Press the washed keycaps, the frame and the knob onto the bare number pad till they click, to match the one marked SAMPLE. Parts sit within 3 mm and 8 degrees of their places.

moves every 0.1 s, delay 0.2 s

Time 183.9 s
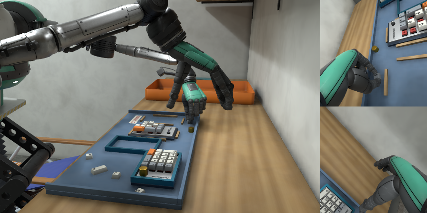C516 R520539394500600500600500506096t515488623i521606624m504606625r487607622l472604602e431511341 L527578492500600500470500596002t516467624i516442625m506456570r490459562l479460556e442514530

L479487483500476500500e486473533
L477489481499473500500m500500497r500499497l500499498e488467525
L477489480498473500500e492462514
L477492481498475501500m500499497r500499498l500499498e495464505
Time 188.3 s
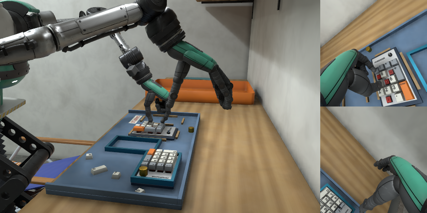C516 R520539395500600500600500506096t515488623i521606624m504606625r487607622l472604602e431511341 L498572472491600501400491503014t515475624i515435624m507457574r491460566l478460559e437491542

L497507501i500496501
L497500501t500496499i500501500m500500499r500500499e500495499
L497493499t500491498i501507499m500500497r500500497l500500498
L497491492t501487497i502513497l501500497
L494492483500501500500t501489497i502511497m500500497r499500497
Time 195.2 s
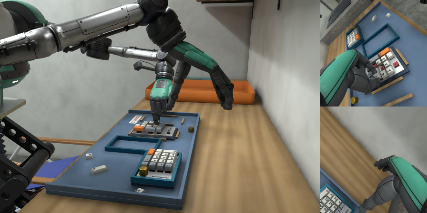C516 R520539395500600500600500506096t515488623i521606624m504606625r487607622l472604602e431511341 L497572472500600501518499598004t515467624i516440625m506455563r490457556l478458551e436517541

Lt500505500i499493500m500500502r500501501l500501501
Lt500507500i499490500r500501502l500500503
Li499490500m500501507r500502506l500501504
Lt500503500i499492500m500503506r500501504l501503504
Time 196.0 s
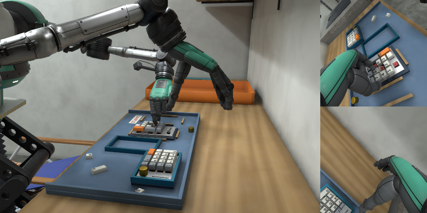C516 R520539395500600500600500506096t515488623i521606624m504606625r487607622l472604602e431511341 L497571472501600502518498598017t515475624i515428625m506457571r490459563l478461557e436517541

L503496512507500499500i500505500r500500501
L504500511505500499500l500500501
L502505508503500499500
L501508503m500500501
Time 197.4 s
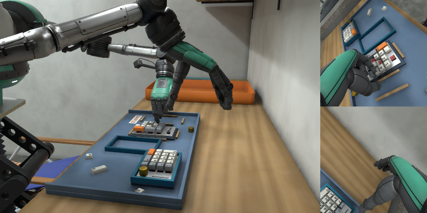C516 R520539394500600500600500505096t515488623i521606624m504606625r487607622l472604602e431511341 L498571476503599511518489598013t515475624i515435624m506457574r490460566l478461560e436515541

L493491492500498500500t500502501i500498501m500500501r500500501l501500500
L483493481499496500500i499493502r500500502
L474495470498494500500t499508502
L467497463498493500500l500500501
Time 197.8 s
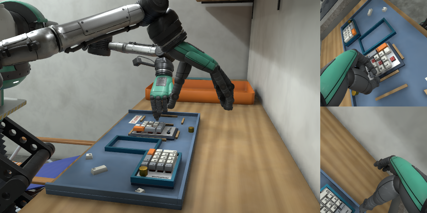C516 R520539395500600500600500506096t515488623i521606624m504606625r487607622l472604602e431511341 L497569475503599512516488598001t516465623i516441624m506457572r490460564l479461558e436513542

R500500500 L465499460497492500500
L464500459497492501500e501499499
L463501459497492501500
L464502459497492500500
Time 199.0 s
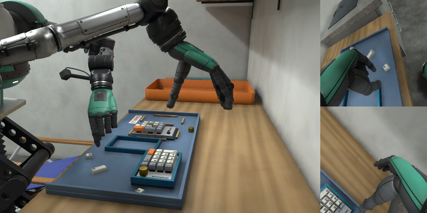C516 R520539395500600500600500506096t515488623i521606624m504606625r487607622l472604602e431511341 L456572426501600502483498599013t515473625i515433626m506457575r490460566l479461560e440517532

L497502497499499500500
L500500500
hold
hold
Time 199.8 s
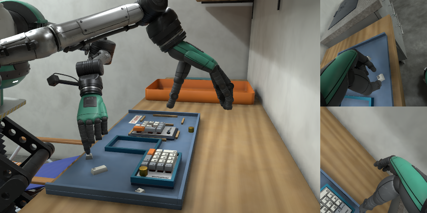C516 R520539395500600500600500506096t515488623i521606624m504606625r487607622l472604602e431511341 L452575421501600501480499598013t515473625i515433626m506457575r490460566l479461560e441520529

L500508500t500494500i500506500
L500506500t500494500
Lt500494500i500506500
Lt500495500i501506500
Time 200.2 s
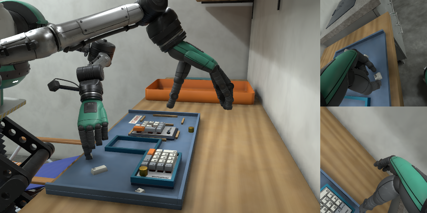C516 R520539395500600500600500506096t515488623i521606624m504606625r487607622l472604602e431511341 L452579421501600501480499598010t515471625i515435626m506457575r490460566l479461560e440522529

Lt500499500i501507500
Lt501496498i501506498m500500499
Lt501490497i501510496m500500497r500500498l500499498
Lt502483494i502513494r500500497l501500497
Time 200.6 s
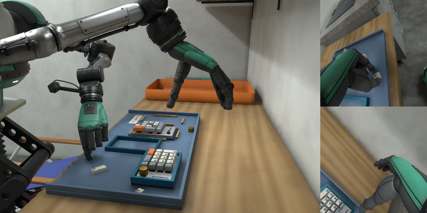C516 R520539395500600500600500506096t515488623i521606624m504606625r487607622l472604602e431511341 L452579421501600501480500598003t515467625i516440627m506457575r490460566l479461560e440522529

Lm500500497l501500497
L501498502500499500500i502514495m500500497r500500497l501499497
L503494504500497500500m500500497r500500497l501500497
L508491509500493500500m500500497l500500498
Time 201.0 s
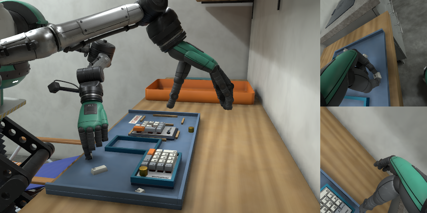C516 R520539395500600500600500506096t515488623i521606624m504606625r487607622l472604602e431511341 L452580421501600501480499598001t515466624i516441625m506457572r490460564l479461557e440522529

L514489516500489500500m500500497r500500497l500500498
L521488524500483500500
L527487530500478500500m500500497r500499497l500499498
L530488535500475500500e490492524
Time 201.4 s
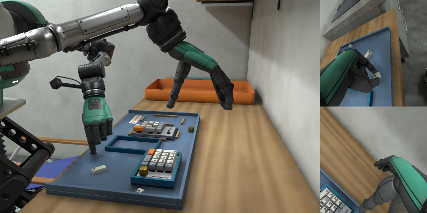C516 R520539394500600500600500506096t515488623i521606624m504606625r487607622l472604602e431511341 L455576425501600501470500596001t515465624i516441626m507456568r490460560l479461554e439521532

L532489538500473500500m500500497r500499498l500499498e490491523
L534489539500472500500
L535491539501472500500
L534493539501472500500t501486496m500499498r500499499l500499499
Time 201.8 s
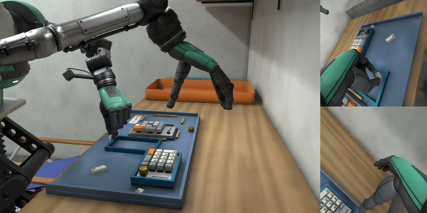C516 R520539395500600500600500506096t515488623i521606624m504606625r487607622l472604602e431511341 L467571440501600500439500579001t515465624i516441626m507456565r490459557l478459552e435518543

L534494539501471500500
L532496537500473500500
L529500533500476500500
L522504525501482500500e499498502
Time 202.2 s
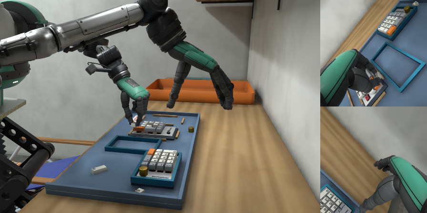C516 R520539395500600500600500506096t515488623i521606624m504606625r487607622l472604602e431511341 L482568457501600500411500547002t515465624i516441626m507455563r490458556l478458551e430517549

L514507516501489500500
L506505507501494499500
L502502502
L500500500
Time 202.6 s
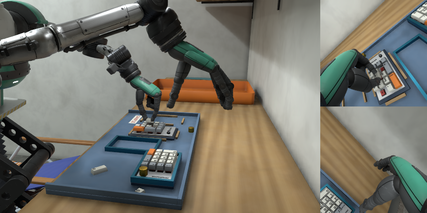C516 R520539395500600500600500506096t515488623i521606624m504606625r487607622l472604602e431511341 L491569468500600500402500521002t515465624i516441626m507455562r490458556l478458551e429517551

hold
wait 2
L499502500500499500500
L499504500500498500500
L499506500
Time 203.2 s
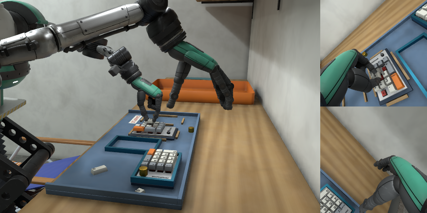C516 R520539395500600500600500506096t515488623i521606624m504606625r487607622l472604602e431511341 L492569469501600501402501519002t515465624i516441626m507455562r490458556l478458551e429517551

L500506500t501489496i502511496r500499500
L500504500t500496499i500504499
L500502500t500501500i500499500r500501500
Lt500501500i500498500r500501500
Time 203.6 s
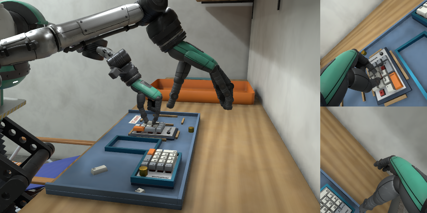C516 R520539395500600500600500506096t515488623i521606624m504606625r487607622l472604602e431511341 L492571469501600501401501517002t515465624i516441626m507455562r490458556l478458551e429518550

Lt500501500i500498500
L500501500500500501500t500502500i499497500
Lt500506500i499494500m500500502r500500501l500501501
Lt500509500i499491500r500502503l501503503
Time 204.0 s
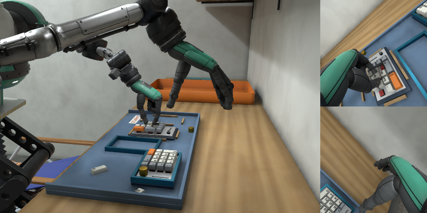C516 R520539395500600500600500506096t515488623i521606624m504606625r487607622l472604602e431511341 L492572469501600501401501517005t515467625i516439625m507455562r490458556l478458551e429518550

Lt500509500i499490500m500500505r500501506l500501504
Li500492500m500503506r500501504l500501503
L500499500500500501500t501504499m499501507r500500503l501500505
L501495500500500503500t501502500r500500502
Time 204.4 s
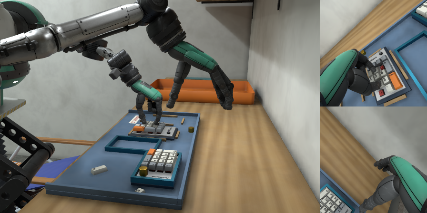C516 R520539395500600500600500506096t515488623i521606624m504606625r487607622l472604602e431511341 L492572469501600501401500517015t515474624i515433625m507455565r491460559l478460553e429518550

L499492501501500505500t501501500m500499504l501500504
L493492502501500507500t500498501i499500501r499500502l500500502
L489495503501500506500t500497500i500503500m500500502r499500502
L489499504501500505500t500497500i500504500r500500502
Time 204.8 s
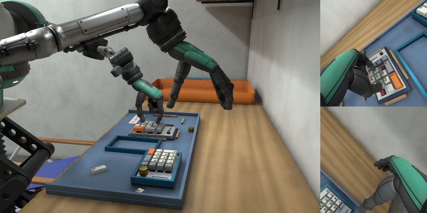C516 R520539395500600500600500506096t515488623i521606624m504606625r487607622l472604602e431511341 L491570469496600501402496517021t515478624i515428625m506457572r491460563l479461558e430517550

L492504503i500504500r500500502
L496508501
L499511500
L500511500
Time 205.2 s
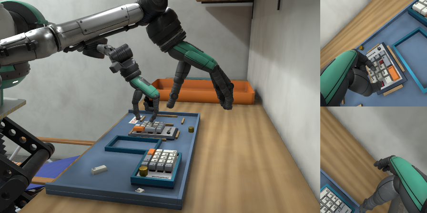C516 R520539395500600500600500506096t515488623i521606624m504606625r487607622l472604602e431511341 L487570470489599502402489517016t516475624i515431625m506457574r490460565l479461559e429517551

L498513500
hold
hold
L497511501501500503500i500497501
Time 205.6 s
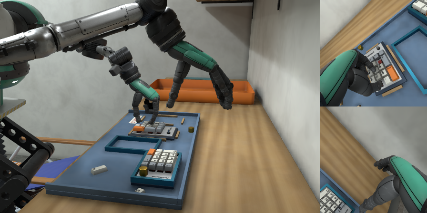C516 R520539394500600500600500506096t515488623i521606624m504606625r487607622l472604602e431511341 L488572470491600502402491517014t516475624i515434625m506457574r490460566l479461559e429518550

Ri499500500m500493500r500499500
Ri497500500m500467494r500480501l501492504
Ri495500500m501445473r501448487l503463506 Li500496501
Ri495500500m502450457r502438457l507439486
Rm502473461r502459447l506447460 Li500495502
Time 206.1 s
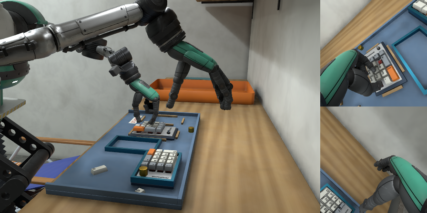C516 R520539394500600500600500506096t515488623i520606624m504594625r487601622l472603603e431511341 L488572470491600502402491517014t516475624i515434625m506457574r490460566l479461559e429518550

Rl504474456
Rm500498493r501499488l500497474
Rm500499495r500500498l500500492 Li500494502
Rr500500498l501500498
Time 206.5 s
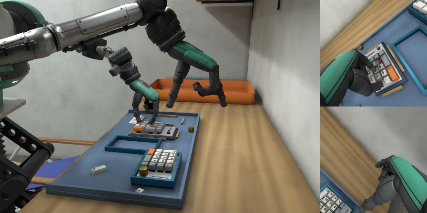C516 R520539395500600500600500506072t515488623i515605624m506544580r490540571l479538571e431511341 L488572470491600502402491517014t516475624i515434625m506457574r490460566l479461559e429518550

Rr500500496l501500496
Rt500502501i500494502 L497511500t500498500i500496501
Rt500507502i500487502 L497505500i500497501
Rt500512501i500484501 L497496500t499499500
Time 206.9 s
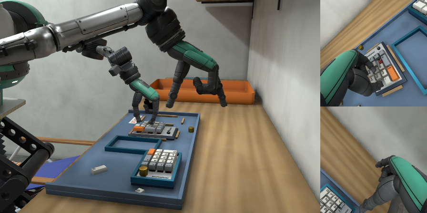C516 R520539395500600500600500506072t515488623i515605624m506543575r490540568l479539562e431511341 L487571470492600502402491517014t516475624i515434625m506457574r490460566l479461559e429518551

Rt500513501i500488500 L497493495500502502500e504494497
Ri500491500 L495492487500505500500
Ri500489500 L489494473500509499500i499501499
Rt500504498i500489500 L485495461500512498500i499502499
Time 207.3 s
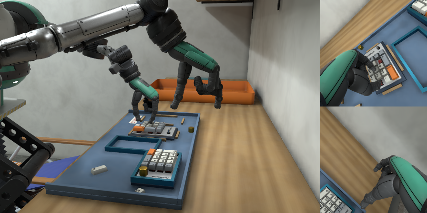C516 R520539395500600500600500506052t515499626i515589625m506543575r490540566l479539560e431511341 L487570469490599502402489517014t515473624i515431626m506457574r490460566l479461559e430517550

Rt500508499i500489499 L482498453499515498500i500502499
Rt500510500i500489500 L481500450499516498500e515503473
Rt500511500i500495500 L481501449499517498500e515502470
Rt500511500i500496500 L480501449498517498500e514503469
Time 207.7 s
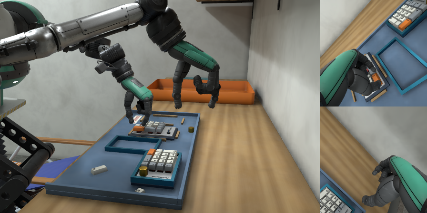C516 R520539394500600500600500505038t515507624i515576625m506543575r490540566l479539560e431511341 L481568454492600504406491534013t515473624i515433625m506457574r490460566l479461559e435518543

Rt500510500i500498500 L480503450498516498500
Rt500501500i500496500 L480503450498516498500
Rt501512497i502483496m500500498r500501498l500500498 L480504450498517498500
Rt500503500i500499500m500501500r500501500l499500500 L481505450498516498500e507504465
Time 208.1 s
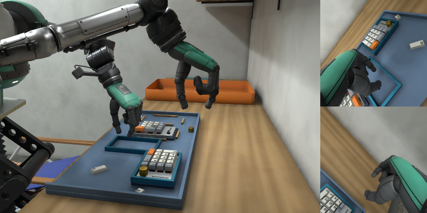C516 R520539395500600500600500506021t515520624i515570625m506543575r490540566l479539560e431511341 L474569433496600504417494556013t515473624i515433625m506457574r490460566l479461559e441519529

Rt500509499i500494499m500500499l500500499 L483506454497515498500e505503467
Rt499499501i498509502m500500501r500500501l500500501 L485507460497513498500
Ri499505501 L488507472498509499500
L493507483499506499500
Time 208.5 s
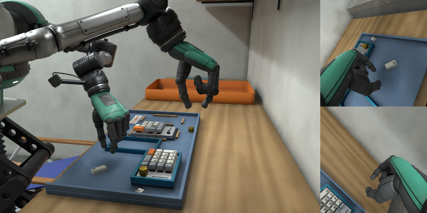C516 R520539394500600500600500505011t516527624i516563625m506544574r490541565l478539559e431511341 L466571411500600503433498574013t515473624i515433625m506457574r490460566l479461559e445521514

Ri500502500 L497505492
L499502498499501500500
L499500500
hold
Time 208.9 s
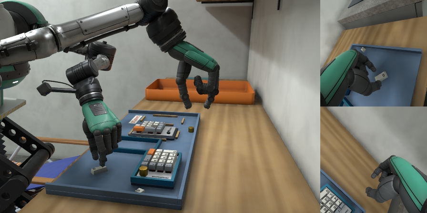C516 R520539394500600500600500506014t515526624i515567626m506543575r490541566l478539560e431511341 L463574402501600502441499580013t515473624i515433625m506457574r490460566l479461559e445523507

hold
hold
L500504500
L500508500
L500510501
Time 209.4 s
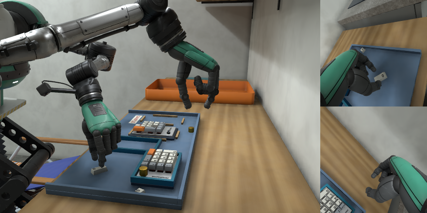C516 R520539394500600500600500506014t515526624i515567625m506543575r490541566l478539560e431511341 L463574402501600501441500581013t515473624i515433625m506457574r490460566l479461559e445523507

L500509501t500498500i499502500
L500506500t500495500i500504500
L500504500
Lt500496500i500504500
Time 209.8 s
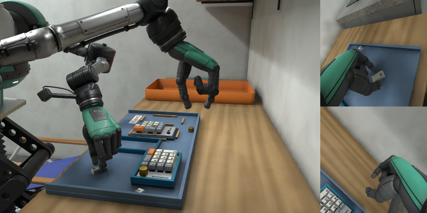C516 R520539394500600500600500506014t515526624i515567625m506543575r490541566l478539560e431511341 L463578402501600501441500581012t515473624i515434625m506457574r490460566l479461559e444525507

Lt500496500i500504500
Lt500496500i500504500
Lt500496500i501505500
Lt500498499i500503499
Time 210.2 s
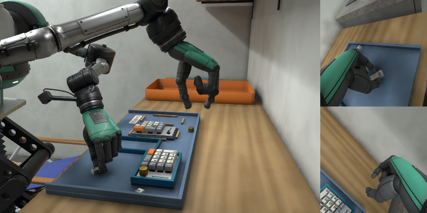C516 R520539394500600500600500506014t515526624i515567625m506543575r490541566l478539560e431511341 L463579402501600501441500581005t515467624i515438625m506457574r490460566l479461559e444525507

Lt501493497i501508497m500500498r500500498l500500499
Lt501487495i502512495m500500497r500500497l500500497
L500497503500503500500t501486495i502512495m500500497l501500497
L502493507500507500500i502512496m500500497r500500497
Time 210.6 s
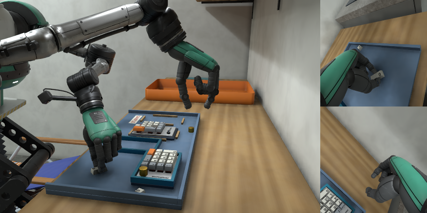C516 R520539394500600500600500506014t515526624i515567625m506543575r490541566l478539560e431511341 L463579402501600501441500581002t515466624i516441625m506457573r490460565l479461559e444525507

L505491514500514500500m500500497r500500497l501499498
L507490522500521500500t502487496m500500497l500500498
L509489530500528500500m500500497r500500497l500500498
L511489536500534500500m500500497l500500498
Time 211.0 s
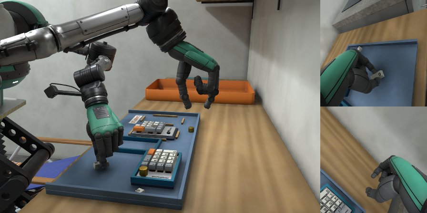C516 R520539394500600500600500506014t515526624i515567625m506543575r490541566l478539560e431511341 L464577407501600501454499589001t515465623i516441625m506456569r490460561l479460555e444523511

L513490539500538501500m500500497r500499497l500499498
L513491541500540501500
L513491542500542501500m500500497r500499498l500499498
L513492543500543501500
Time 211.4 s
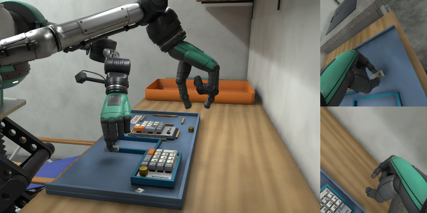C516 R520539395500600500600500506014t515526624i515567625m506543575r490541566l478539560e431511341 L468572422502600502503498600001t515465624i516441625m506456566r490460558l479460553e443518524

L513493543500543501500
L513494543501543501500m500499499r500499499l500499499e505493489
L512494543501544501500e506489486
L512495543501544501500e506489485
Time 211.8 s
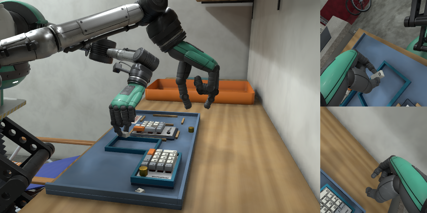C516 R520539395500600500600500506014t515526624i515567625m506543575r490541566l478539560e431511341 L474569440502600500561499580001t515465624i516441625m506456563r490459557l478459551e442519526

L512496543501543501500r499498499e506490485
L512498543502543501500e505489487
L511499540502540500500e506482490
L510502535502535500500e505477494
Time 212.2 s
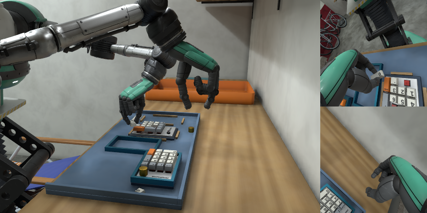C516 R520539394500600500600500506014t515526624i515567625m506543575r490541566l478539560e431511341 L478567459501600499596499528002t515465624i516441625m506455563r490457556l478458551e445515521

L507504525501525500500e503483496
L504506516501515501500
L502504508502508500500
hold
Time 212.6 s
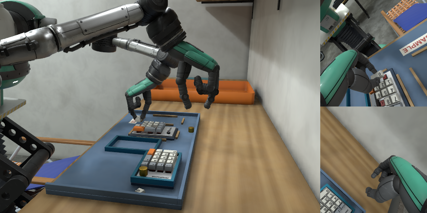C516 R520539395500600500600500506014t515526624i515567625m506543575r490541566l478539560e431511341 L482568471501600499599499485002t515465624i516441625m506455563r490457555l478458551e446508519

L500500500
hold
hold
L500502500500499500500
L501504500500498500500
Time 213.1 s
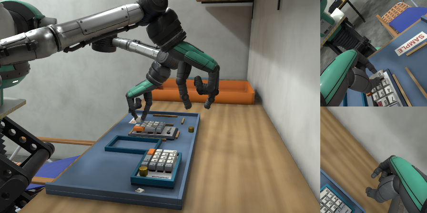C516 R520539394500600500600500506014t515526624i515567625m506543575r490541566l478539560e431511341 L482569473501600501598499480002t515465624i516441625m506455563r490457555l478458551e447508518

L501505500
L501505500t502490497i502510496
L500504500t501496499i501504499
Lt500501500i500499500
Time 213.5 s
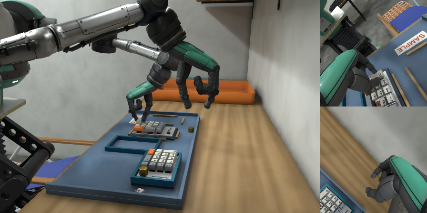C516 R520539395500600500600500506014t515526624i515567625m506543575r490541566l478539560e431511341 L483571473501600501598499482002t515465624i516441625m506455563r490457555l478458551e446508518

Lt500501500
Lt500502500i500499500
Lt500503500i500498500
Lt500506500i500495500m500500501r500501501l500500501
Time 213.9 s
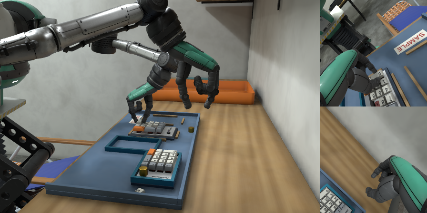C516 R520539395500600500600500506014t515526624i515567625m506543575r490541566l478539560e431511341 L483572473501600501598499482004t515466624i516439625m506455563r490457555l478458551e446509518

Lt500508501i499495500m500501505r500502504l500502504
Lt500509501m500501504l501503504
Lt499508501m500502505r500501506l501501503
L499496500499500498500m500500506l501502503
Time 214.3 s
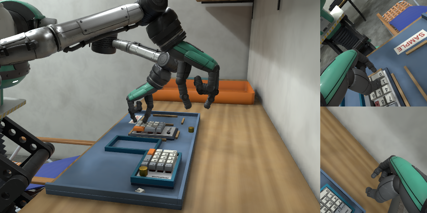C516 R520539395500600500600500506014t515526624i515567625m506543575r490541566l478539560e431511341 L483572473501600501598499482010t515470624i516434625m506456564r490458557l478458552e446509518

L500493500498500496500r500500504l501502503
L506492498498500494500t500501500m500499504l501501503
L510494496499500493500t501498500r500500502
L510498496499500494500t501497500m500500502r500500502
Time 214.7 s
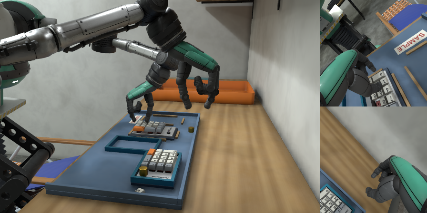C516 R520539394500600500600500506014t515526624i515567625m506543575r490541566l478539560e431511341 L483570473504600500598496482018t514478625i515432625m507457571r490459563l479462557e446508520

L508503497499500496500t500497500l500500501
L505507499t500498500r500501501
L501510500
L499511500l500499501
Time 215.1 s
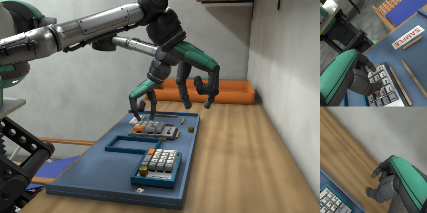C516 R520539394500600500600500506014t515526624i515567625m506543575r490541566l478539560e431511341 L487569471512599498598488482015t515475624i515432625m507457574r490459565l479461559e446507520

L499513500i500499500
hold
Li499495502
hold
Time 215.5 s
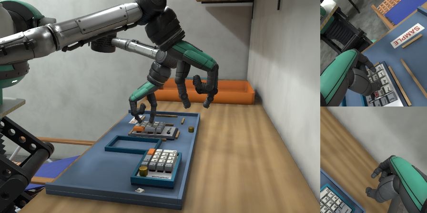C516 R519539395500600500600500506014t515526624i515567625m506543575r490541566l478539560e431511341 L487571471512599498598488482013t515474625i516436624m507457574r490460566l478461560e446508519

Li499494503
Li499493502
R501500500500502500500 L502508500i499492502
R499498499500509500500 L503501500i499491502
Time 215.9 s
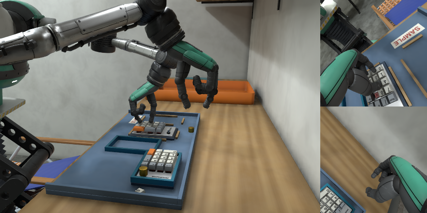C516 R520539395500600500600500506014t515526624i515567625m506543575r490541566l478539560e431511341 L487571471512599499598488482013t515474624i516436625m507457574r490460566l478461560e446508519

R496498497500519500500 L503493501500498499500e500493504
R491501495500532500500 L502489504500493499500i499492502e500492508
R485505493500542501500 L501487509500485500500i499496500e497494514
R483508493499548501500 L503486517499472501500i500502499e495497522
